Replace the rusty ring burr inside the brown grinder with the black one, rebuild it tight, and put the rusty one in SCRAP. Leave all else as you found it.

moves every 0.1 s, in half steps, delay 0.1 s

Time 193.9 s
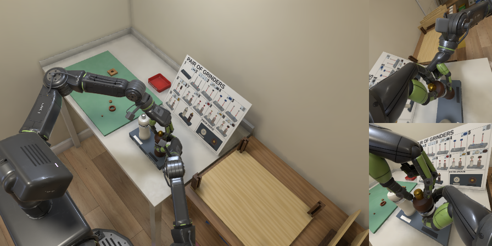C551 R491753428440561552565500576041t515518624i524574625m506573624r490543556l478542551e514754314 L489735427500600500404500529022t515472624i524436626m506435626r490460566l478461559e392690448

Lt500496500i500506500m500506500
Lt499494500i500506500m500501500
Lt499500500i500507500m500500499
Lt500494498i499504498m500506497
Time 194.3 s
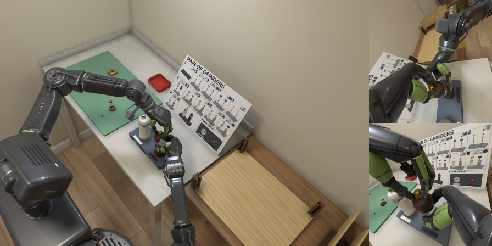C551 R491753428440561552565500576041t515518624i524574625m506573624r490543556l478542551e514754314 L489735427500600500404500529014t515469625i524442626m506438626r490460566l478461559e392690448

Lt502484494i498507496m500512495r500500498l501500498
Lt502478492i498508496m499513495r500500497
Rt502532491 Lr500500497l501500497
L500498497500506500500i498508497r500500497
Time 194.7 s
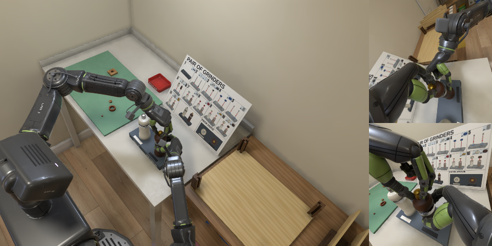C551 R491753428440561552565500576041t515518624i524574625m506573624r490543556l478542551e514754314 L489735427500600500404500529010t516467624i524444625m506440626r490460563l479461557e392690448

L500498497500530500500i498508497m500513495r500500497l500500498
L501498499501560501500r500500497l500500498e535524499
L503498500501586501500
L501498499500598500500t497480492i498509496r500499497l500499498
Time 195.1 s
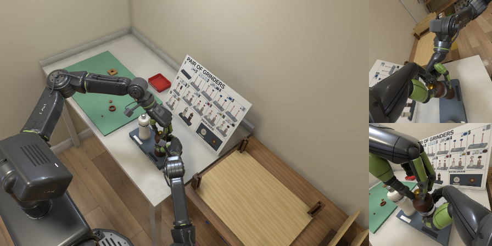C551 R491753428440561552565500576041t516517624i524574625m506573624r490543556l478542551e514754314 L489735428499600500417499556010t520467624i523444625m505441626r490460560l479460554e399695448

L501498496500586500500t494479492i498510496m500510495l500499498
L501496496500564500500t492477491i498513495m500510495l500499498e563508479
L500496497500540500500t492475490i498514495m500512494r499499498l500499498
L499496499500522500500t492475489m500513493
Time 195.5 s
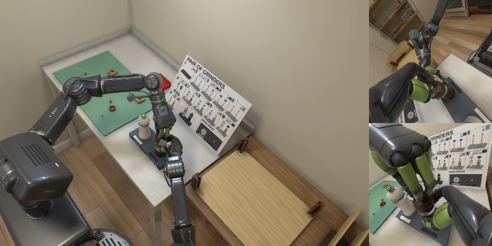C551 R492753427440561552566500576041t516518624i524574625m506573624r490543556l478542551e514754314 L489735428500600500460500591006t522465623i524446625m505443625r490459557l479459552e410698445

Lt491476489i497511495r500499499l500499499
Lt490476489r500498499
hold
Lt489477490
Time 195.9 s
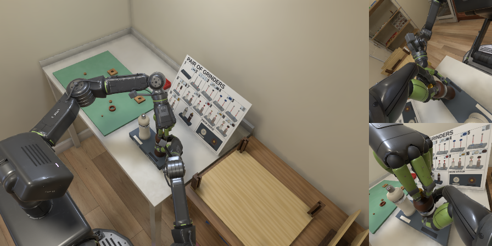C551 R492753427440561552566500576041t516518624i524574625m506573624r490543556l478542551e514754314 L489735428500600499465501594005t522464623i523446625m504443625r490457555l478458551e411699444

Lt492482493i499508497m501510495
L500496497501498501500t497494498i500503499m501504498
L503496497501494501500t500501500i500499500m500499500
L500498497501474499500t499503500i500497500m499497500
L499498499501454499500t499504500i500495500m499495500
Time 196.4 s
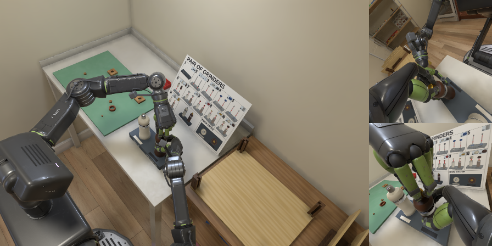C551 R492753427440561552565500576041t516518624i524574625m506573624r490543556l478542551e514754314 L490735427500600500457500590009t524467623i524444625m504441625r490457555l478458551e410698445

L497498500500444500500t495511500i501485500m500488500r500500503l500502504e452488516
L497498500500444500500t492512501i500484500m502490500r500501504l500501503
L497498500500444500500t491511500i499491500m502494500r500503507l501502505
L497498497499444499500t496501500i499499500r500501504l500500503
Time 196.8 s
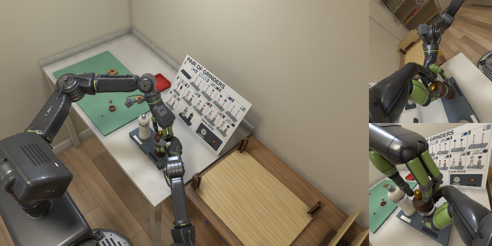C551 R491753428440561552565500576041t515518624i524574625m506573624r490543556l478542551e514754314 L489735428499600500424499565035t516479624i524428625m505430625r490458560l478460555e399695448

L497498497500442497500t499497500m501500500r500500502l500500503e463472502
L497498497501446499500r500500502l500500502
L497496497500462500500
L499498499500478500500r500500502l501500501
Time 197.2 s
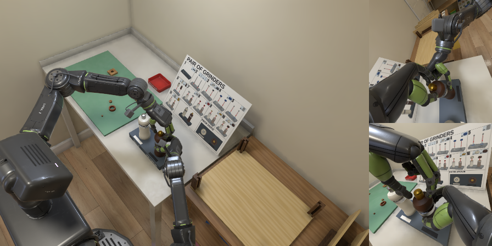C551 R491753427440561552565500576041t515518624i524574625m506573624r490543556l478542551e514754314 L489735427500600500406500534032t515477624i523430625m506430625r490459564l478460558e393690448

L499498499500490500500r500500502l501500501
L500498497500496500500
Lr500501501l500501501
hold
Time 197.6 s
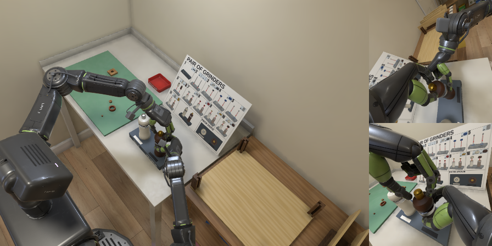C551 R491753428440561552565500576041t515517624i524574625m506573624r490543556l478542551e514754314 L489735428500600500404500529032t515477624i523430625m506430625r490460566l478461559e392689448

hold
L497498497t500496500i500503500m500505500
L496496499
L496496499t500496500i500504500m500505500
Lt500496500i500504500m500505500
Lm500505500
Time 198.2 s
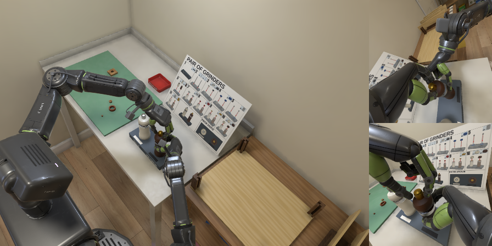C551 R491753428440561552565500576041t515517624i524574625m506573624r490543556l478542551e514754314 L488735428500600500404500529023t515472624i523434625m506435625r490460566l478461559e392689448

L500498497t500497500i500504500m500505500
Lt500497500i500504500m500500499
Lt500501500i500504500m500499499
Li500504500
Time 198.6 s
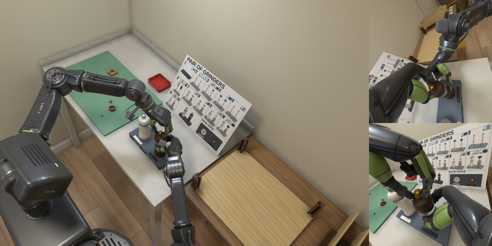C551 R491753428440561552565500576041t515517624i524574625m506573624r490543556l478542551e514754314 L488735427500600500404500529017t515470624i523439625m507437625r490460566l478461559e392689448

Li500504500
Lt501491498i500503499m500504499r500500499
Lt501485496i499505498m499507498r500500497l501500497
Lt501484495i499505497m499507497
Lt501484494i499507497m499508496r500500497
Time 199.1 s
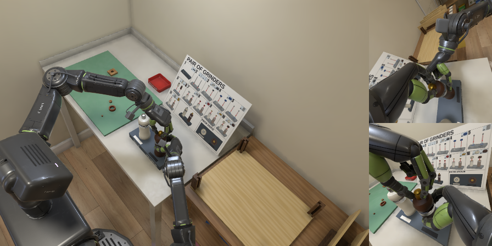C551 R491753428440561552565500576041t515518624i524574625m506573624r490543556l478542551e514754314 L488735427500600500404500529012t516467624i524442625m506438625r490460564l479461558e392689448

Lt501482494i498508497m500510496r500500497l501499497
Lm500510496
Lt501482494r500500497l500500498
L499496499500504500500m500511496r500499497l500500498
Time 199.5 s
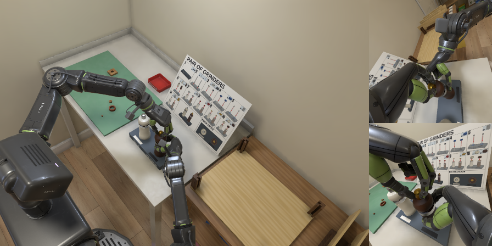C551 R491753428440561552565500576041t515518624i524574625m506573624r490543556l478542551e514754314 L488735427500600500404500529011t516466623i523443624m506438625r490460560l479460554e392689448

L501496499500528500500
L501498499500558500500
L501498499501584501500t500480493i499509497m499512495r499499498l500499499e554532495
L503498497501598501500t498477491i499510496m499512494
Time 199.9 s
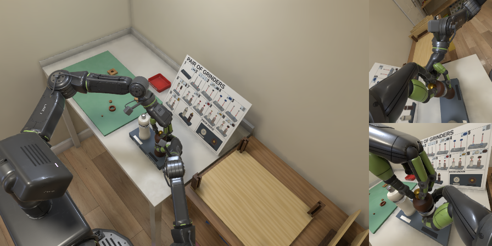C551 R491753428440561552565500576041t516517624i524574625m506573624r490543556l478542551e514754314 L489735428500600500422499562010t520466624i523442625m506440625r490459558l479460552e398694448

L503498494500588500500t495474489i498513495m500512494l500499499
L501496496497566500500t494473488r500499499l500499499
L500496497500540500500t492474489
L500496497501524501500t491476489m500512494r500499499
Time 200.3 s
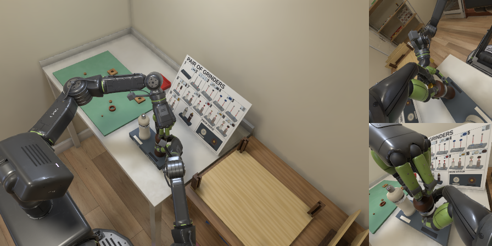C551 R492753427440561552566500576041t516518624i524574625m506573624r490543556l478542551e514754314 L489735428500600499461501592006t523463623i523444624m505441624r490458556l478458551e410699445

hold
L499496496500504500500t489477489m500513494
hold
hold
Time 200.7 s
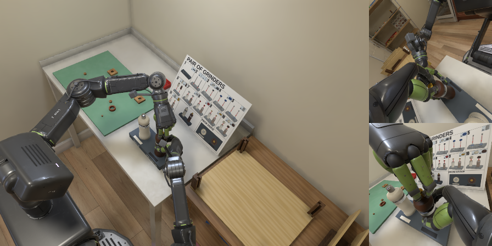C551 R492753427440561552566500576041t516518624i524574625m506573624r490543556l478542551e514754313 L489735428500600500465500594005t522463623i523444624m504441624r490457556l478458551e412699444

L500496497501498501500t493482493i498508497m501511495
L501496499501492501500t496493498i499503499m501504498e499490499
L500496497500474500500t500501500i500499500m500499500e477492508
Rt500532491 L499498499500456500500t500502500i500497500m499497500
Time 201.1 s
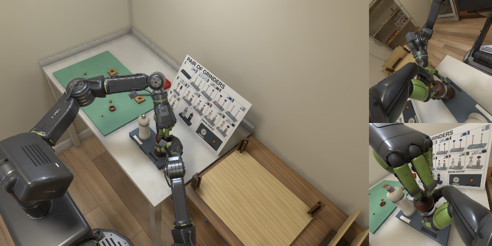C551 R492753427440561552566500576041t516518624i524574625m506573624r490543556l478542551e514754313 L489735427499600500457500590008t523464624i523443624m505440625r490457556l478458551e409698445

R494498500 L497498500501446499500t500504500i500495500m499495500
L497498500501442499500t496510500i500488500m500490500r500502503l500501501e449484513
L497498500499442499500t493511500i500488500m502493500r500502506l501502505
L499498499499442499500t491510500i500493501m502497501r500501504l500501504
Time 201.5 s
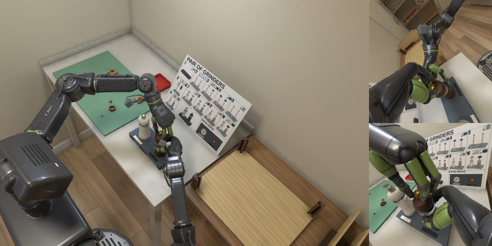C551 R491753427440561552565500576041t515518624i524574625m506573624r490543556l478542551e514754314 L489735428500600500424500566028t519474624i523432624m505431625r490459559l478460553e399695448

L497498497500442500500t496503501r500500506l500501502
L497498497500446500500t499499501l500500502e470470498
L497498497500462500500r500500504
L499498499500478500500m500499500
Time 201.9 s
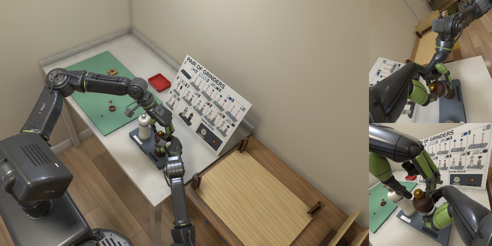C551 R491753427440561552565500576041t515518624i524574625m506573624r490543556l478542551e514754314 L489735427500600500406500534032t515477625i523430625m506431626r490459565l478460556e393690448

L499498499500490500500l500500502
hold
hold
Ll501500501
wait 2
Lt500494500i500505500m500505500l500501501
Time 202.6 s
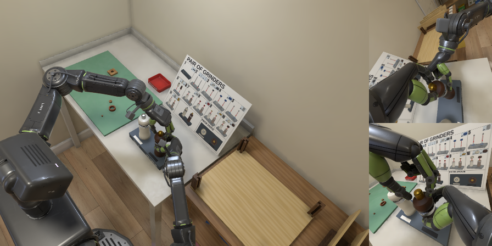C551 R491753428440561552565500576041t515518624i524574625m506573624r490543556l478542551e514754314 L489735428500600499404500529032t515476625i523430625m506430626r490459566l479460559e392689448

hold
L497498497t500494500i500505500m500506500
Lt500495500i500505500m500506500
Lt500495500i500505500m500506500
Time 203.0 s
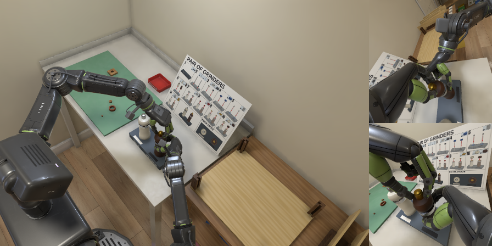C551 R491753428440561552565500576041t515518624i524574625m506573624r490543556l478542551e514754314 L488735427500600499404500529018t515469625i523436626m506437626r490459566l478461560e392689448

L500496497t500495500i500505500m500503500
Lt499500499i500505500m500500499
Rt502532491 Lt500496499i500501500m500503499
Lt501484495i499506498m500509497r500500499l501499499
Lt502474491i498510496m500513495r500500497l501500497
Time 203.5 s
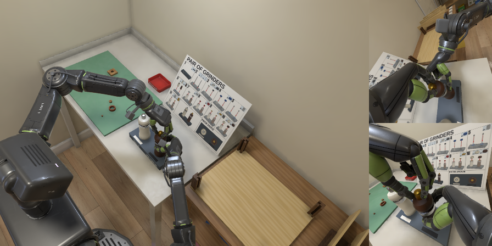C551 R491753428440561552565500576041t515518624i524574625m506573624r490543556l478542551e514754314 L488735427500600499404500529013t516468625i524441626m506438626r490459565l479461559e392689448

Li498510496m500513494l501500497
Lm499514494r500500497l501500497
L499498499501504499500r500500497l501499497
L500498497500530500500t501476491
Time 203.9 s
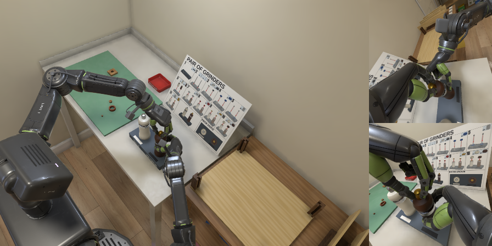C551 R491753428440561552565500576041t515518624i524574625m506573624r490543556l478542551e514754314 L488735427500600500405500531011t516466625i523442625m505439626r490460561l479461555e392689448

L501498499500560500500r500500497l500500498
L503498500501586501500t500475490i499510496m500514493l500500498e557532495
L503498497501598501500t498472488i498512495m501515493r500499497l500500498
L503496494499586501500t497470486i498514494m501515492l500499498
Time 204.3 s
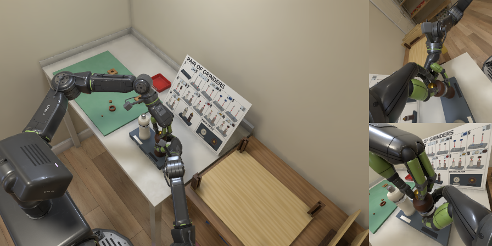C551 R491753428440561552565500576041t515517624i524573625m506573624r490543556l478542551e514754314 L489735428500600501436499577009t522465624i524440625m505441625r490459558l479460553e402696447

L502496493499562501500t494469485i497516493m500515492
L499496493500540500500t491469485r499499499l500499499
L497496494500524500500t490470486m500513493l500499499
hold
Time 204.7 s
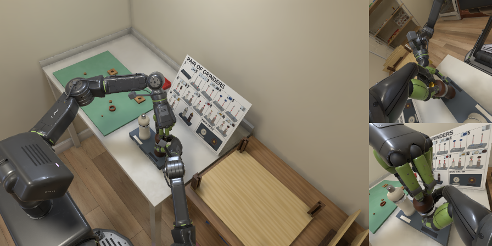C551 R491753427440561552566500576041t515517624i524573625m506573624r490543556l478542551e514754313 L489735428500600500464500593007t525463624i524440625m504443625r490458557l478459551e411698445

Lt488471486i497517493r500499499
hold
Lt486471485
Lt493477490i498513495m501509495
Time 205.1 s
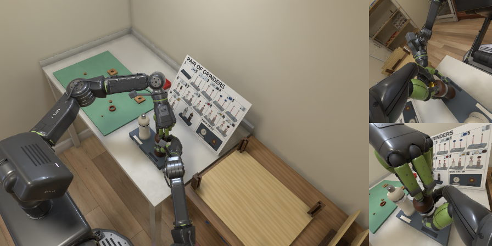C551 R491753427440561552566500576041t515517624i524573625m506573624r490543556l478542551e514754313 L489735428500600500465500594008t524464624i524440625m505443625r490457556l478458551e411698444

Lt496492498i499504499m500503499
Lt500501500i500499500m500499500
Lt499503500i500497500m500496500
Lt499504500i500495500m500494500
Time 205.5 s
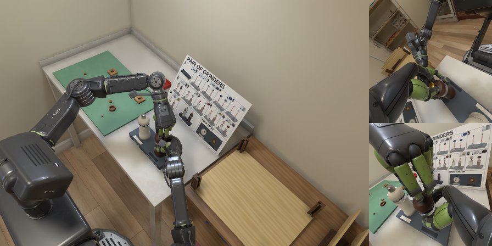C551 R491753427440561552565500576041t515517624i524573625m506573624r490543556l478542551e514754313 L489735428500600500465500594012t526467624i524439625m505441625r490457556l478458551e412698444

Lt494511500i500491500m500488500r500502504l500501504
Lt490511500i500494500m501491500r500501504l500501503
Lt491508500r500500505l501502505
Lt496501500m501499500r500501505l500500503
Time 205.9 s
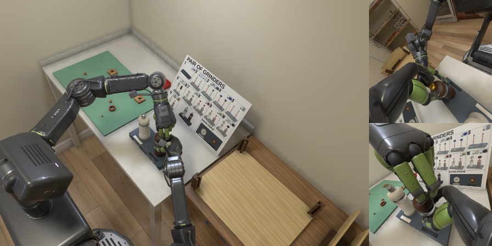C551 R491753428440561552565500576041t515517624i524573625m506573624r490543556l478542551e514754314 L489735428500600500465500594032t517478624i524431625m505430625r490459560l478460555e412698444

Lm501500500r500501505l500500503
Lt500498500r500501503l500500502
Lt499499500r500500502
Ll501500501
Ll501500501
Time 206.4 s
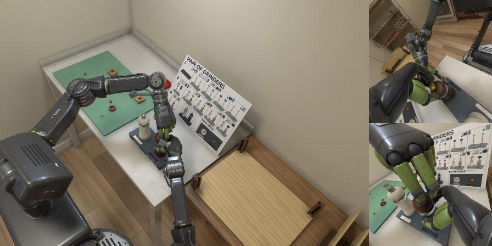C551 R491753428440561552565500576041t515517624i524573625m506573624r490543556l478542551e514754314 L489735428500600500465500594031t515476624i524431625m506430625r490460566l479460558e412698444

hold
Rt501525494i499489498m500488496 L499492499t500506500i500494500m500494500l500501501
Rt500509499i500496500m500496499 L499472499t500509500i500490500m500490500
Rt500499500i500501500m500501500 L499450499500498500500t500508500m500492500e506472492
Rt500497500i500503500m500503500 L493444504500488500500e492468497
R501496496t500496500i500505500m500505500 L486452511500476500500e474474505
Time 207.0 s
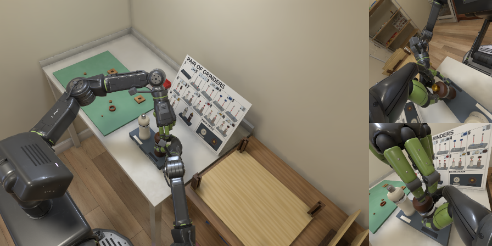C551 R491753428440561552565500576045t515515625i524575626m506575625r490543556l478542551e514754314 L489728428500600500464500593048t515485624i524421625m506421625r490460566l478461559e411694443

R512484486t500489499i500512499m500513500r500498504l500499502 L478470518500468500500
R524470476t500492500i500509500m500509501r500499503l501498505 L477486519500462500500
R536462468t500496500r500499506l500499503 L477496519500462500500
R538460461r500499504l500500502 L478496521500462500500
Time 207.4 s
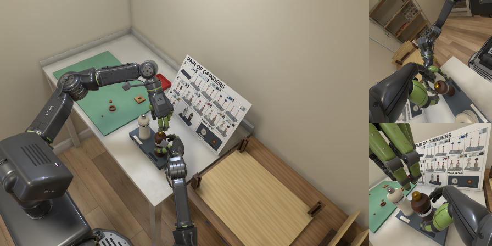C551 R495749424440561552565500576065t515506624i524586625m506586625r490541559l478540555e517751310 L485723432500600500442500582050t515485624i524421625m506421625r490460566l478461559e401692447

R538462453t500501500r500500502l500500502 L478496521500462500500
R538466444r500500502 L477496519501462499500
R534474426r500500502 L477496519501462499500e450490506
R531478409r500500502l500500502 L478496518500462500500
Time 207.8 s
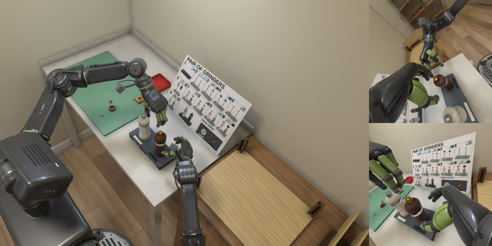C551 R503742414440561552566500576064t515507624i524586625m506586625r490541563l478540557e522747299 L480722437500600500422500562050t515485624i524421625m506421625r490460566l478461559e390691449

R532484397r500500502 L478496518500462500500
R532486395r500500502 L477496519500464500500
R529486394l501500501 L477494519500464500500
R529486394 L477496519500462500500
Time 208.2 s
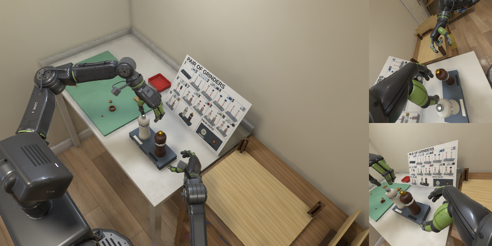C551 R510738392440561552566500575064t515507624i524586625m506586625r490541566l478540559e523743277 L476722441500600500408500538050t515485624i524421625m506421625r490460566l478461559e381690449

R530486393 L477496519500462500500
R529486392l500499501 L477496522501462499500e465488495
R530488393 L477496522501462499500
R530488396 L477496519500464500500
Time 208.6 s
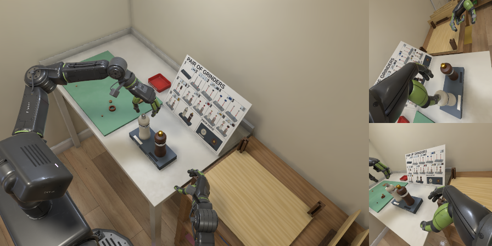C551 R516736369440561552566499575064t515507624i524586625m506586625r490541566l478539560e517734252 L471722446500600500401500510050t515485624i524421625m506421625r490460566l478461559e373688448

R526488406 L480496517500468500500
R523490417 L483496517500470500500
R518490430 L484498515500474500500
R512490446 L486498511500480500500
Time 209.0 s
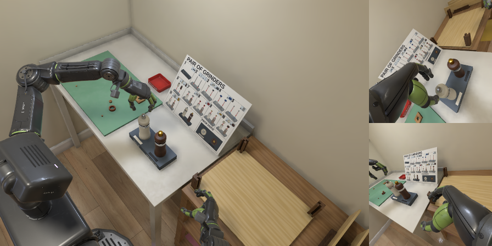C551 R522734350440561552566499576064t515507624i524586625m506586625r490541566l478539560e508714234 L467721450500600500401500486050t515485624i524421625m506421625r490460566l478461559e369687448

R509492461 L489498508500486500500
R509494463 L491498508500488500500
R509494463e476484481 L491498508501488501500
R509494463e481518480 L491498505501488501500
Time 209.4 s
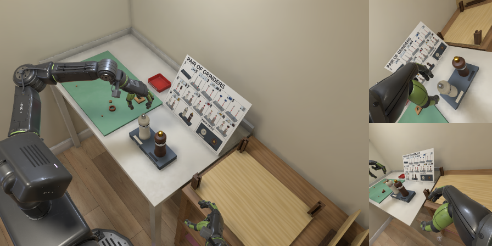C551 R524733341441561552566500575064t515507624i524586625m506586625r490541566l478539560e502699230 L465721452500600499403500475050t515485624i524421625m506421625r490460566l478461559e367687447

R508494465e483526483 L491498505500486500500
R508494465e483526483 L491498505500486500500
R508494465e485528484 L490496507500486500500
R509492466e486528486 L490496507500486500500
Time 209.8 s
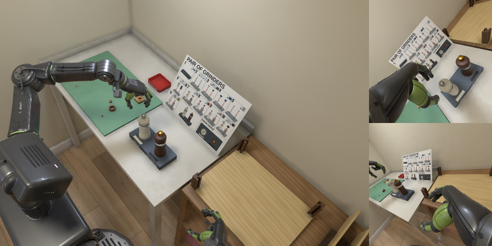C551 R527731333440561553566499575064t515507624i524586625m506586625r490541566l478539560e498705226 L464721453500600500406500466050t515485624i524421625m506421625r490460566l478461559e366686447

R509494466e486522488 L490498510500486500500
R508494465e486524488 L490498510500486500500
R509494461e485530490 L486498514500478500500e493492496
R509492461e486530491 L478496518500468500500e490488496
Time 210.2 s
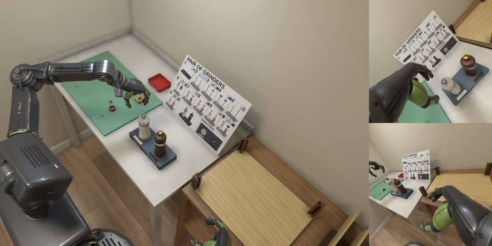C551 R529731326440560553566500575064t515507624i524586625m506586625r490541566l478539560e494711223 L462721455500600500411500455050t515485624i524421625m506421625r490460566l478461559e365686446

R506494475e492518494 L477496519500462500500e490488496
L476500524500462500500
R500498500 L470506532500462500500
L458518543500464500500
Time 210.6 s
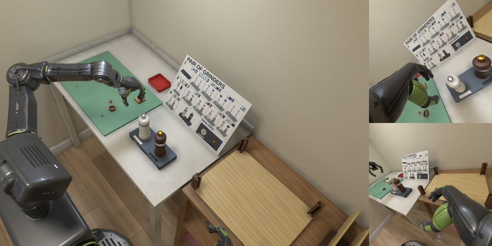C551 R530730321440560553566499575064t515507624i524586625m506586625r490541566l478539560e493713223 L457721460500600499426500433050t515485624i524421625m506421625r490460566l478461559e362685446

L445536553501472501500
L437552561501482501500
L434564564
L434566564500498500500e444544490
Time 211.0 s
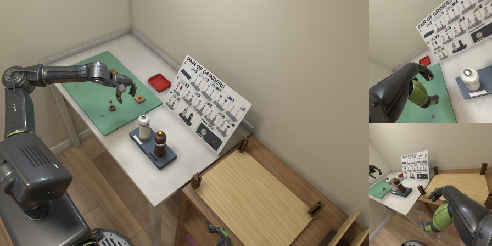C551 R530730321440560553566499575064t515507624i524586625m506586625r490541566l478539560e493713223 L446730471500600500440500420050t515485624i524421625m506421625r490460566l478461559e353693446

L435566562
L437566564
L439568561
L441566560
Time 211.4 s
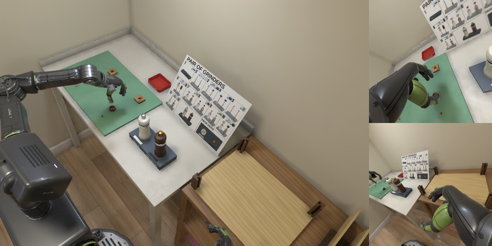C551 R530730321440560553566499575064t515507624i524586625m506586625r490541566l478539560e493713223 L432744485500600500440500420050t515485624i524421625m506421625r490460566l478461559e343702443

L454568544
L471568525
L488560511
L497544503
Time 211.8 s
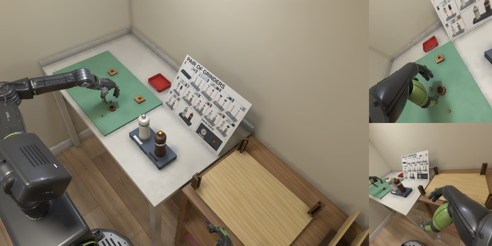C551 R530730321440560553566499575064t515507624i524586625m506586625r490541566l478539560e493713223 L424759493500600500440500420050t515485624i524421625m506421625r490460566l478461559e340706442

L501526499
L501512499
hold
hold
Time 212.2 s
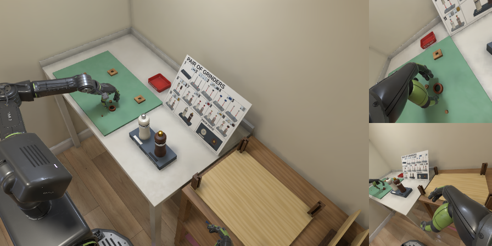C551 R530730321440560553566499575064t515507624i524586625m506586625r490541566l478539560e493713223 L424764493500600500440500420050t515485624i524421625m506421625r490460566l478461559e340707442

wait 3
R499500501 L501498501
R500500503
hold
hold
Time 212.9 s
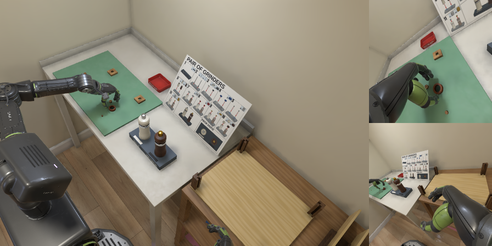C551 R530730322440560553566500575064t515507624i524586625m506586625r490541566l478539560e493713223 L424764493500600500440500420050t515485624i524421625m506421625r490460566l478461559e340707442

hold
L499518501t500496500i500501500m500501500
L499536501t501491499i499503500m500503499r500500498l501499499
L499544501t500497500i500501500m500501500r500501500l501500500
L499538501t500502500i500501500m500501500r500500501
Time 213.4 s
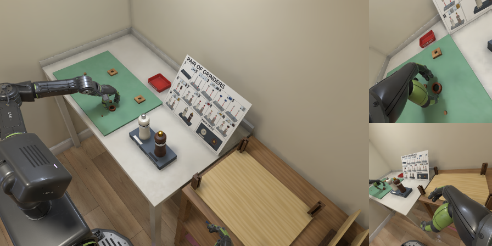C551 R530730322440560553566499575064t515507624i524586625m506586625r490541566l478539560e493713223 L424769494500600500440500420042t515480624i524423625m506423625r490460565l479461559e341708442

L499520501r500500501l500500501
L500506500
hold
L500498500
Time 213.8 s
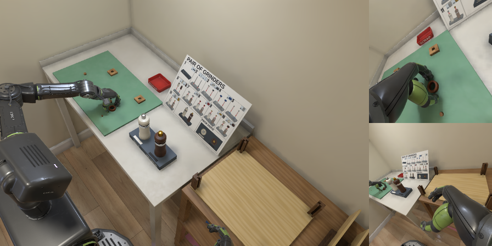C551 R530730322440560553566499575064t515507624i524586625m506586625r490541566l478539560e493713223 L424773494500600500440500420046t515483624i524423625m506423625r490460566l479461560e342708443

Lt500495500i500505500m500504500
hold
Li500505500m500504500
Lt500496500i500505500m500504500
Li500505500m500504500
